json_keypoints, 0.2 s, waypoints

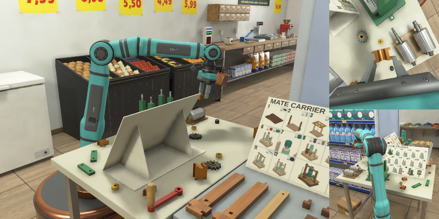R 610 291 1003, -10 -14 -99, -81 59 0, 45. Base. Camera 1125 -1079 1401, -46 83 -31, 88 48 0
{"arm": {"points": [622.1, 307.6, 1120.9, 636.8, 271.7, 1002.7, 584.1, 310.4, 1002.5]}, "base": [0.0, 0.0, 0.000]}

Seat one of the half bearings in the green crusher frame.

{"arm": {"points": [587.1, 286.5, 1186.6, 601.9, 255.1, 1068.4, 553.2, 281.8, 1068.2]}}
